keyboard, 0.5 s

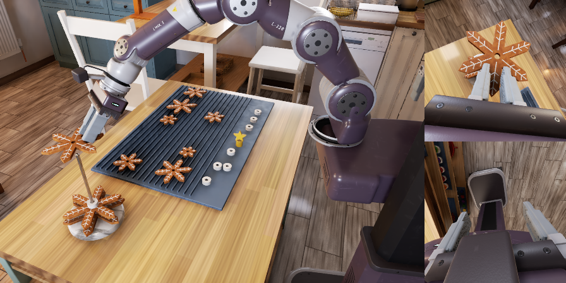R 632 419 795, 0 100 0, 99 0 -14, 94. L -297 435 626, -53 79 -32, -53 -1 85, 21. Base. Camera 693, 0 59 81, 100 -1 0

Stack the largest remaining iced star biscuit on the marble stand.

L> d9 f11 s18 x3
